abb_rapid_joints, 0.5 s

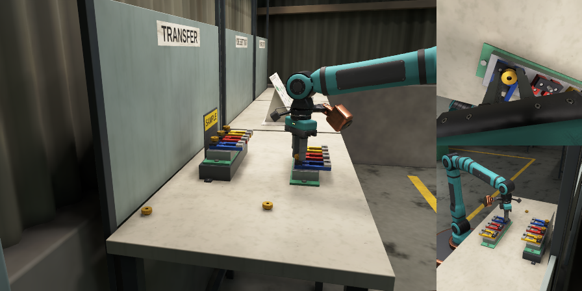R joints 39 -5 105 0 79 127, 485 -339 77, 0 0 -100, 24 -97 0, 27. Base. Camera 869 699 406, -11 -96 -26, -99 12 -2
MoveAbsJ [38.6,-5.1,105.4,-0.1,79.3,127.3], vmax, fine, tool0;
g_MoveTo 27.0;
Set_base [0.0,0.0,0.0];

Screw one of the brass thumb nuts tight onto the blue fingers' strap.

MoveAbsJ [38.6,-4.9,105.1,-0.2,79.8,167.9], vmax, fine, tool0;
g_MoveTo 0.0;
Set_base [0.0,-0.1,0.0];
